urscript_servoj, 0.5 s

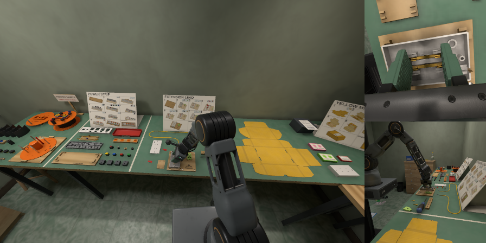R joints -13 41 112 62 33 54, 477 184 41, 5 50 -86, 99 -11 0, 43. Torso joints 508. Base. Camera 24 162 745, 75 -4 -66, -6 -100 0
servoj([-0.2183, 0.7092, 1.9574, 1.0850, 0.5695, 0.9398])
rq_move(138)
set_torso([0.508])
set_base([0.000, 0.000, 0.0000])

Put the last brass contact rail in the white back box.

servoj([-0.2201, 0.7190, 1.9555, 1.0965, 0.5638, 0.9275])
rq_move(97)
